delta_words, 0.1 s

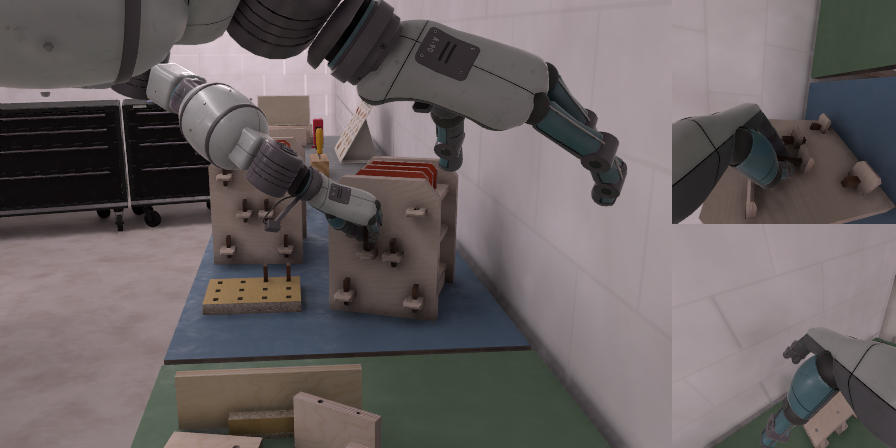R 159 109 584, 44 72 54, 77 0 -64, 119, tips 21 -14 152, 34 129 154, 9 130 155. L 57 386 1326, 29 66 69, -94 7 33, 0, tips 24 -45 153, 25 -68 155, 9 -55 78. Base. Camera 565, 0 26 96, 100 1 0

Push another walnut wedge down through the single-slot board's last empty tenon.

R right 0t500500500i500501500m500500500 L right 2 tipright 1 open 1t502487496i502515494m500501501 B500500500
